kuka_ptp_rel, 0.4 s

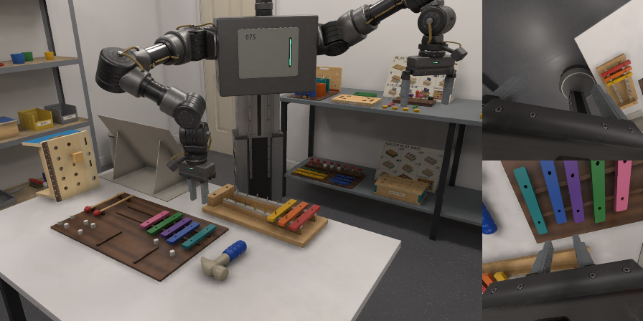R joints 85 40 -118 115 -62 -16 25, 419 -279 106, 0 0 -100, -68 -73 0, 36. L joints 129 38 -130 97 -72 28 143, 537 353 401, 0 0 -100, 0 -100 0, 110. Torso joints 815. Base. Camera 1507 -284 643, -93 12 -36, 14 99 -3

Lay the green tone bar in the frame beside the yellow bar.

R: PTP_REL {A1 -0.98, A2 10.87, A3 -3.09, A4 -3.95, A5 5.45, A6 0.56, A7 -15.91}
L: PTP_REL {A1 -0.09, A2 -0.01, A3 -0.05, A4 -0.15, A5 0.05, A6 0.00, A7 -0.12}
